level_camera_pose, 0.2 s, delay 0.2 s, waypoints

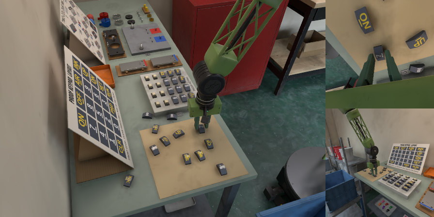R 144 748 652, 0 100 0, -99 0 -16, 27. Base. Camera 1613, 0 70 71, 100 0 0
R536687413500600500401500484027 B500500500

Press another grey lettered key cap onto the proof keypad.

R536689413500600500401500485010
